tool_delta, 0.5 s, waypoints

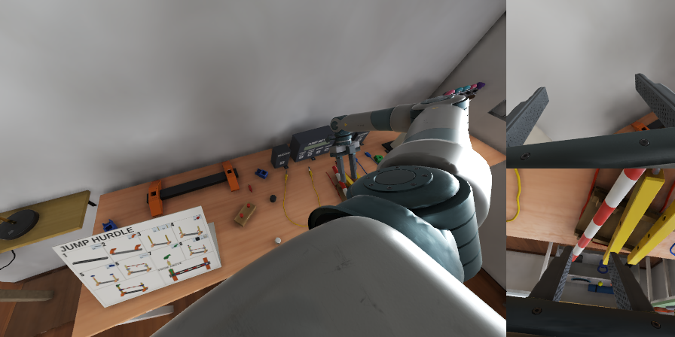R 459 671 453, 23 71 -66, 94 1 34, 52. L -633 165 -21, -2 13 99, 99 16 0, 128. Base. Head -34 53. Camera 782, 0 80 60, 100 0 0

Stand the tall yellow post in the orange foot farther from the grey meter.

R497556533500499500500 L500500500 B500500500 E501500
